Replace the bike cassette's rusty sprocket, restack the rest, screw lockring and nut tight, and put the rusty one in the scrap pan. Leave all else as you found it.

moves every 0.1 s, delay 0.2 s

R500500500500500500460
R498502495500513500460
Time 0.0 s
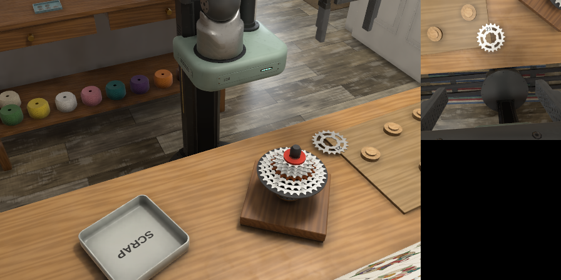C541 R571608456500600500409500459110e520537530

R494504488500532500460
R488508477500544500467
R482512466500547500500
R478515458500547500500
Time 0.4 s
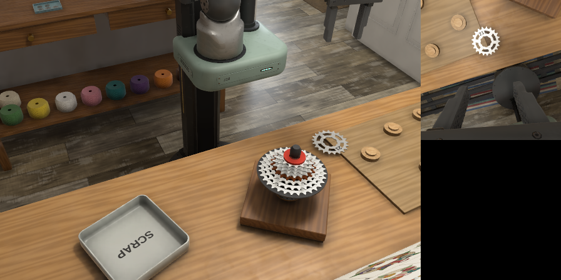C541 R569610452500600500400500490041e520538528

R476516455500547500500
R475516453500547500500
R475517452499547500500
R476517453499547500500
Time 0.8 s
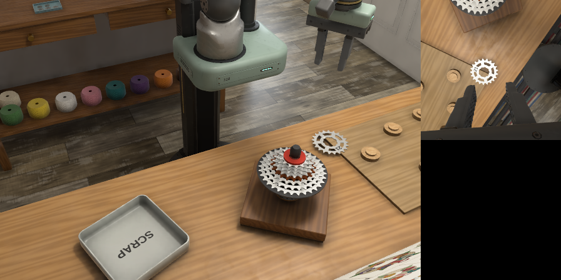C541 R559616434500600501419500559037e524542517

R475516454500546500500
R476517455500547500500
R478519459499547500500
R484519469499547500500
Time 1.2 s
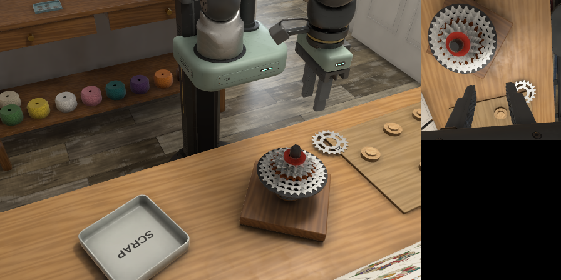C541 R548624413500600501478499598037e528550501

R490518482499547500500
R496512492499534500500
R499505497500515500500
hold
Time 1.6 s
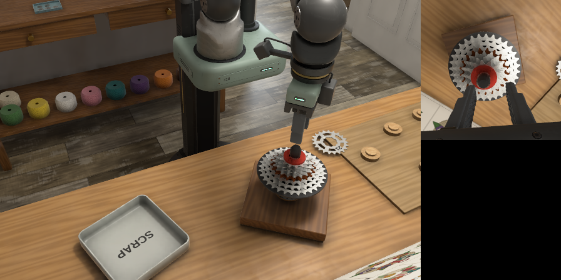C541 R542632401500600500546500589037e532559490

hold
hold
hold
hold
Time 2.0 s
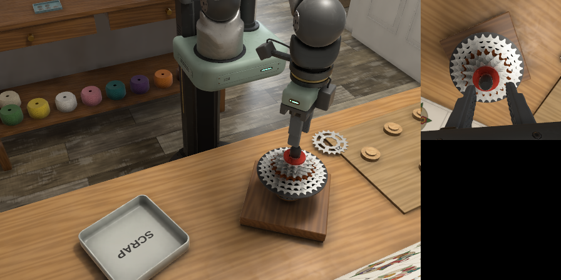C541 R542632401500600500552500585037e532560489

R499505497500506500500
R498511494500510500500
R499516495500507500500
R500517498
R500514499
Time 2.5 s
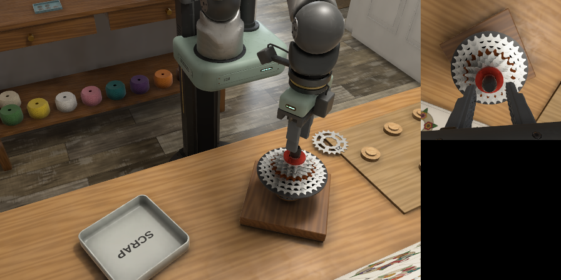C541 R542635399500600500560500580037e533561488

R500509500
R500505500
R500502500
hold
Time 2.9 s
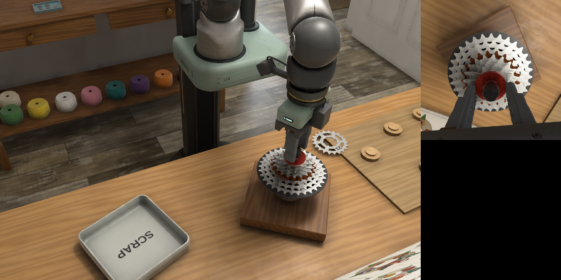C541 R541641399500600500560500580037e534563487

R500499500500500500463
R500500500
hold
hold
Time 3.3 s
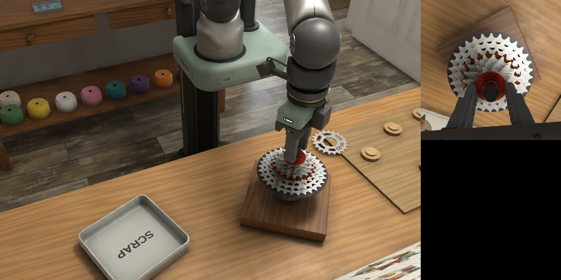C541 R542641399500600500560500580020e534563487

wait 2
R500500500500476500500
R500500500500452500500
R500500500500444500500
R500500500500444500500
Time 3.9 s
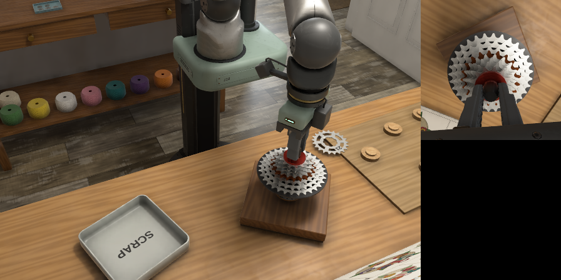C541 R542641399500600500548500588018e533563486

R500500500500443500500
R500500500500443500500
R500500499500443500500
R500500499500443500500
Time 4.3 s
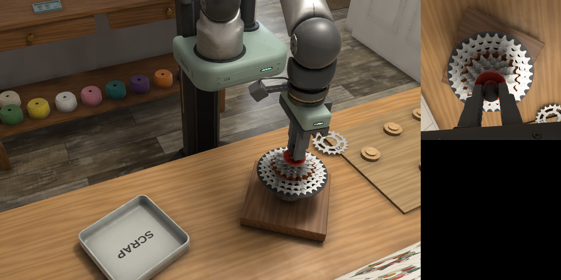C541 R542641399500600500465500594018e528562486

R500500499500443500500
R500500499500443500500
R500500499500444500500
R500500499500444500500
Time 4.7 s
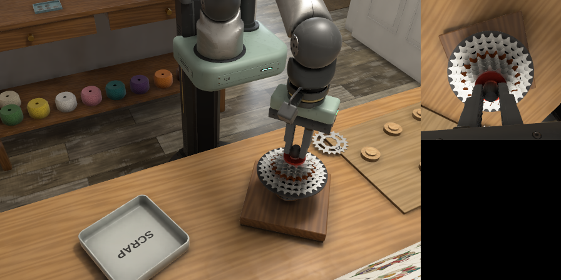C541 R541641399500600500406500533018e523561485

R501500499500443500500
R501500499500443500500
R501500499500443500500
R501500499500443500500
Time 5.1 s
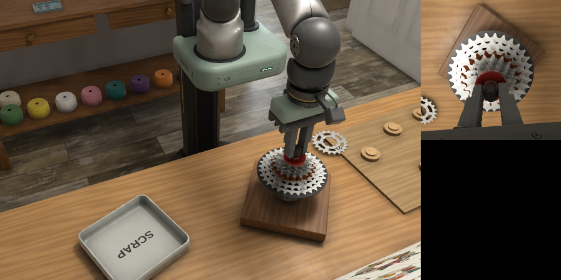C541 R541641399500600500414500449018e517561484

R501500499500443500500e484504495
R501500499500443500500
R501500500500443500500
R501500500500443500500
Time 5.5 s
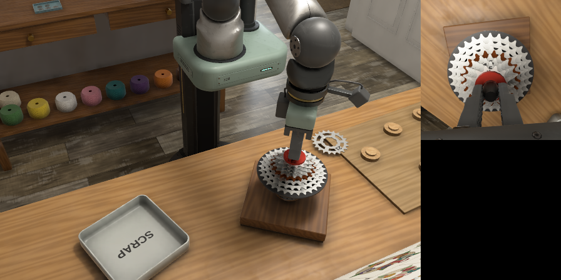C541 R541641399500600500483500401018e511562482

R501500500501443500500
R501500500501445500500
R501500500500451500500
R501500500500459500500
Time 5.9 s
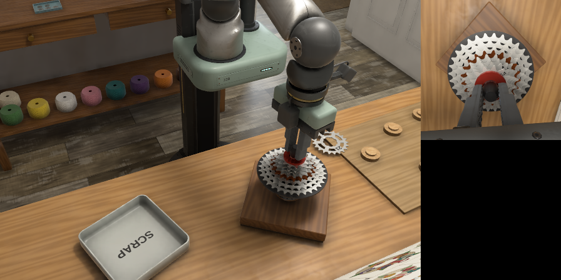C541 R541641399500600500564500424018e506564480

R501500501501470500500
R501500501500481500510
R501500501500491500500
R500500500501497500500
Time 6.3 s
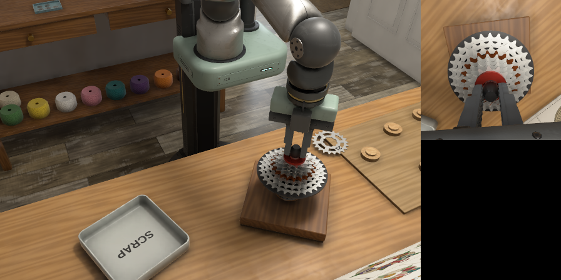C541 R541641399500600500597500476018e502566479

hold
R500500500
hold
hold
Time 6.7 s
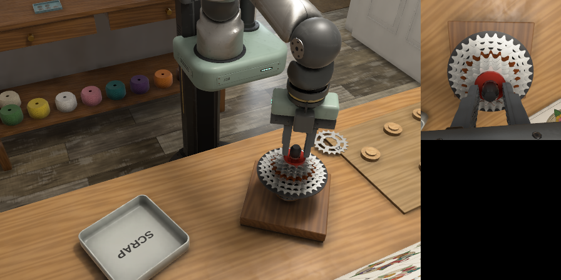C541 R541641398500600500599500485028e502566478

hold
R500500500500524500500
R500500500500547500500
R500500500500555500500
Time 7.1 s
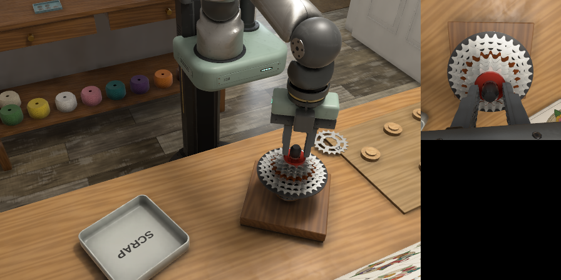C541 R542641399500600500598500480028e502566478

R500500500500555500500
R500500500500555500500
R500500500500555501500
R500500500500555501500
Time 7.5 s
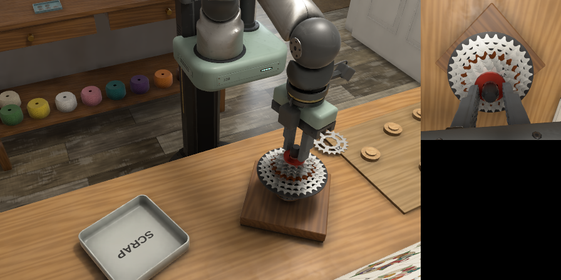C541 R542641399500600500551500414028e507564480

R500500500500555500500
R500500500500555500500
R500500500500555500500
R500500500500555500500
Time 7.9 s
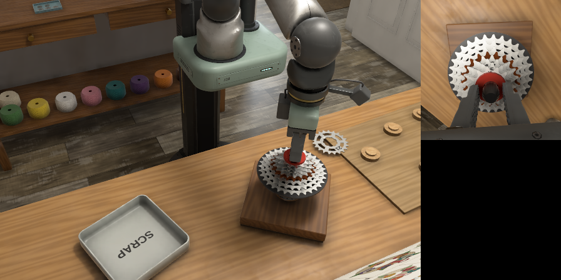C541 R541641399500600500469500405028e512562482

R499500500500556500500
R500500500500555500500e508499502
R500500500500555500500
R500500500500555500500
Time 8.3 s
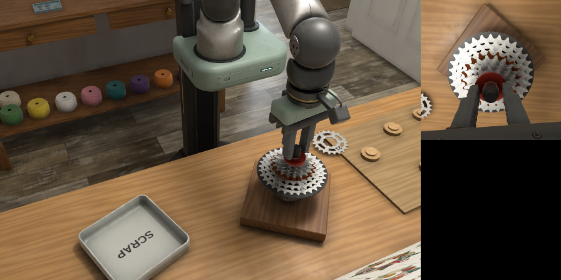C541 R541641399500600500408500460028e518562484

R501500500500555500500
R500500500500555500500
R500500500500555500500
R500500500500555500500
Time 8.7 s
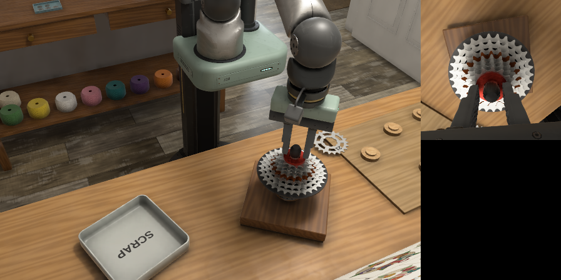C541 R542641399500600500409500542028e522561485

R500500500500555500500
R500500500500555500500
R500500500500555500500
R500500500500556500500
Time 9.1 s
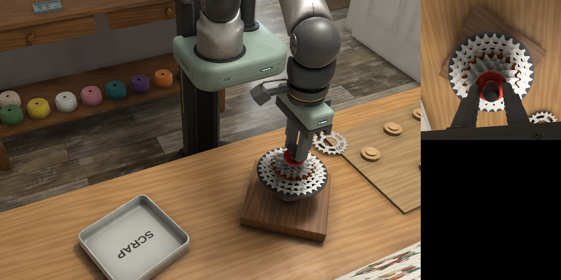C541 R541641399500600500471500596028e527562486

R500501500500554500500
R500500500500548500500
R500500500500541500500
R500500500500529500500
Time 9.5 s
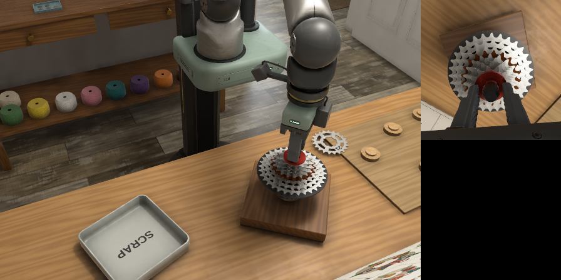C541 R542641399500600500551500586028e533563487

R500500500500519500471
R499500500500509500500
hold
R500500500500500500500
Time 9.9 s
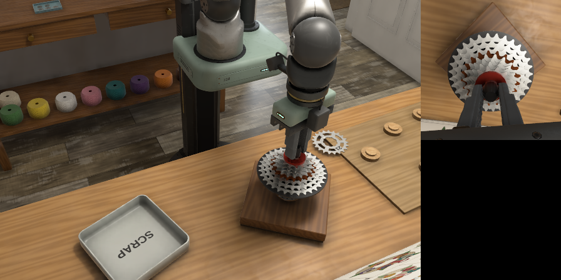C541 R541641399500600500581500559019e536563487

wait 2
R500500500500477500500
R500500500500453500500
R500500500500445500500
R500500500500445500500
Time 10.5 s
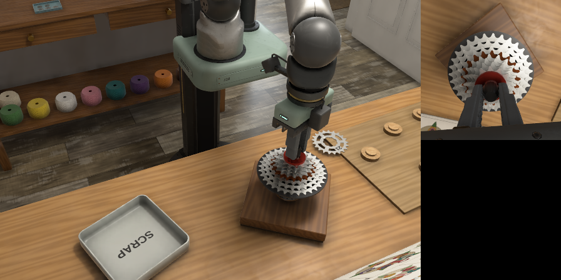C541 R541641399500600500572500570019e535563487

R500500500500445500500
R500500500500445500500
R500500500500445500500
R500500500500445500500
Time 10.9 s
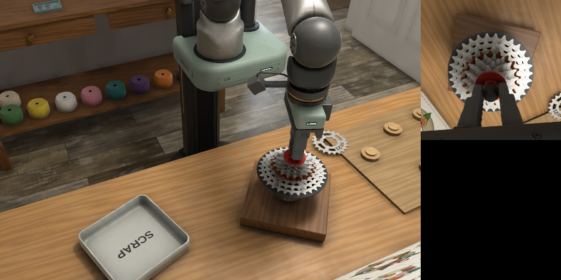C541 R542641399500600500485500599019e530562486

R500500499500445500500
R500500499500445500500
R500500499500445500500
R500500499500445500500e485500497
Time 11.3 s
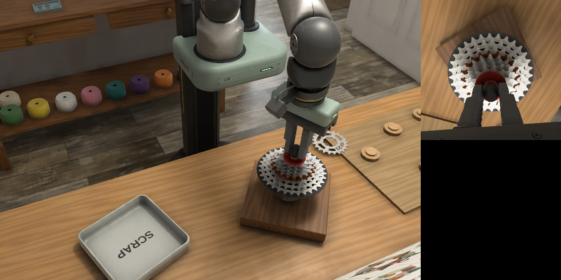C541 R541641399500600500416500555019e525561485

R500500499500444500500
R500500499500444500500
R501500499500445500500
R501500499500445500500
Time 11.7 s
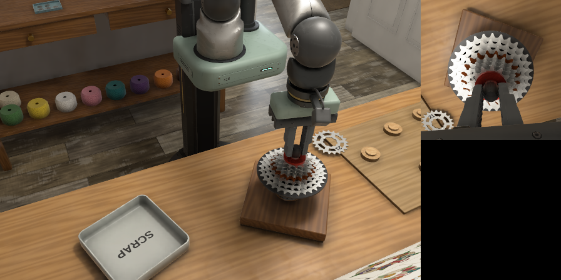C541 R541640399500600500404500473019e519561484

R501500499500445499500
R501500499500445499500
R501500499500444500500
R501500500500445500500
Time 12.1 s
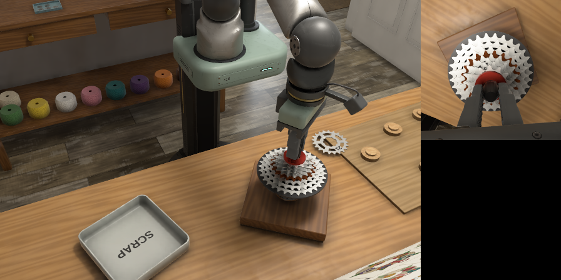C541 R541640399500600500456500410019e514562483

R501500500500445500500
R501500500500445500500
R501500500500445500500
R501500500500446500500
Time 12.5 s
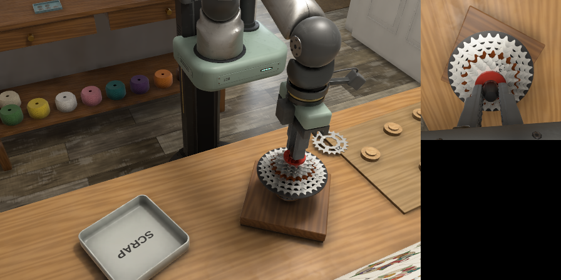C541 R541640399500600500538500408019e509563481

R501500500500451500500
R501500500501459500500
R501500500501470500500
R501500500500481500510
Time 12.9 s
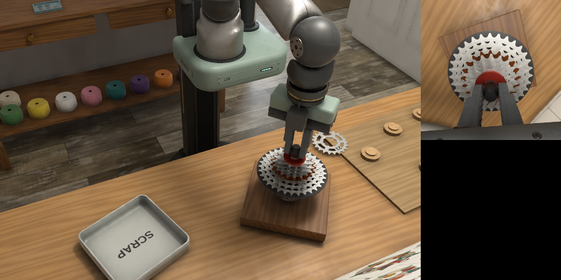C541 R541640399500600500592500460018e504565480

R501500500500491500500
hold
hold
hold
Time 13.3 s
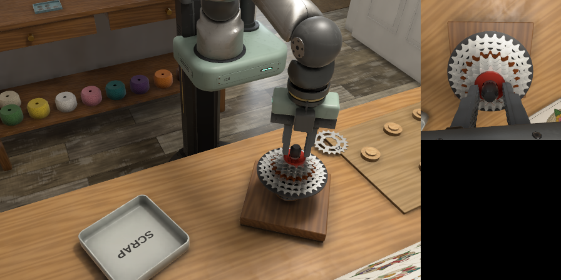C541 R542640399500600500599500484029e503566479

hold
R499500500500523500500e501499501
R500500500500547500500
R500500500500555500500
R500500500500555500500
R500500501500555500500
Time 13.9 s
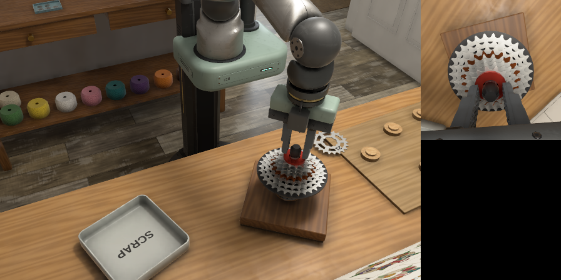C541 R541640399500600500587500451029e504565479

R500500500500555500500
R500499500500555500500
R500500500500555500500
R500500500500555500500
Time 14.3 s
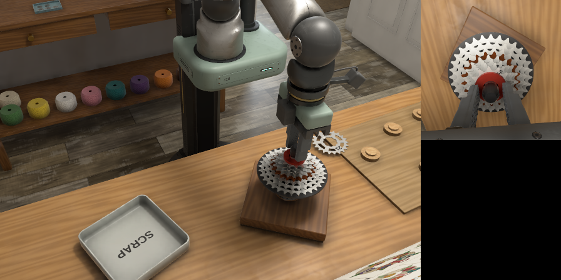C541 R542640399500600500522500402029e509563481

R500500500500555500500
R500500500500555500500
R500500500500556500500
R499500500500556500500
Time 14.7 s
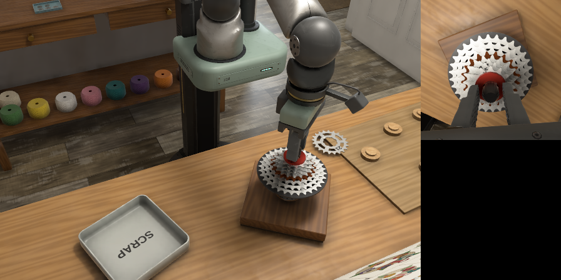C541 R542640399500600500441500419029e515562483

R500500500500555500500
R500500500500555500500
R500500500500555500500
R500500500500555500500
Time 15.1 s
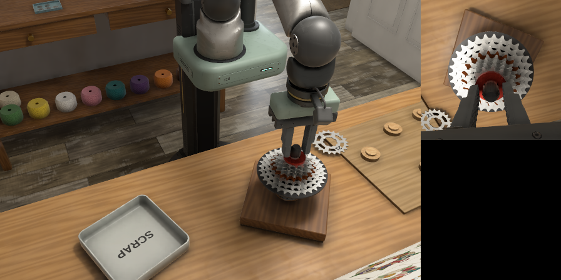C541 R541640399500600500400500491029e520561484

R500500500500555500500
R500500500500555500500
R500500500500555500500e508501501
R500500500500555500500
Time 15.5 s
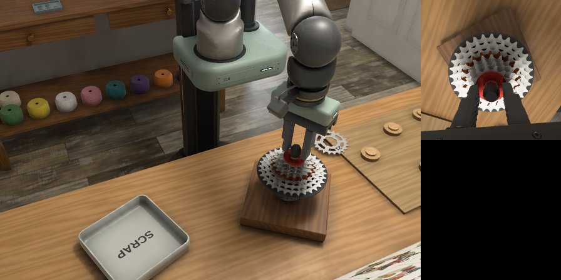C541 R541640399500600500427500568029e525561486

R500500500500555500500
R500500500500555500500
R500501500500554500500
R500500500500548500500
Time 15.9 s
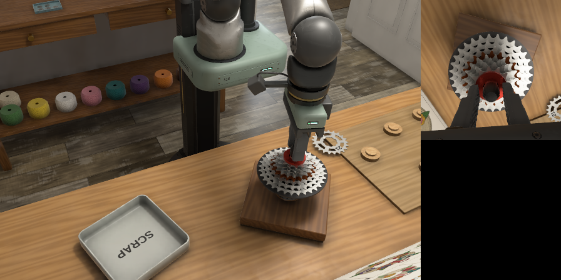C541 R541640399500600500503500600029e530562486

R501500500500541500500
R500500500500530500500
R500500500500519500471
R500500500500509500500
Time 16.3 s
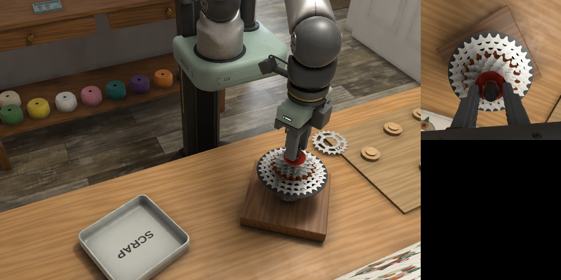C541 R542640399500600500569500572029e535563487

hold
hold
hold
R500501500500500500500
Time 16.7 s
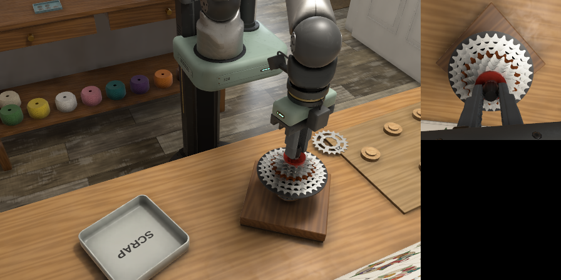C541 R541640399500600500581500559019e536563487

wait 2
R500501500500477500500
R500500500500453500500
R500500500500445500500
R500500500500445500500
R500500500500445500500
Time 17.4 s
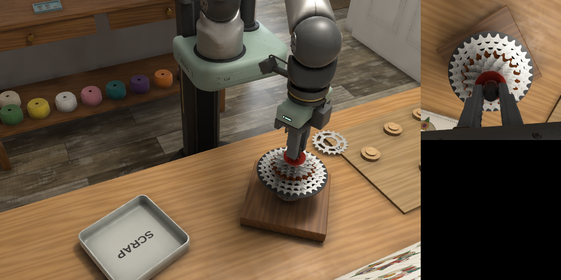C541 R542640399500600500556500583019e534563487

R500500500500445499500
R500500500500445499500
R500500500500445500500
R500500499500444500500
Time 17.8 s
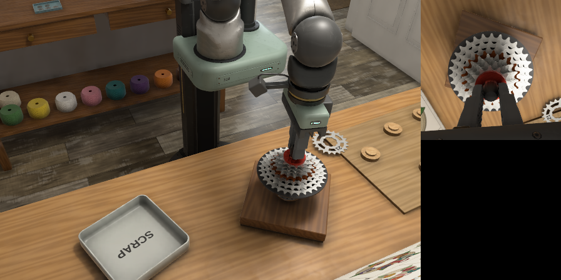C541 R542640399500600500475500597019e528562486

R500500499500444500500
R500500499500445500500
R500500499500445500500
R500500499500445500500
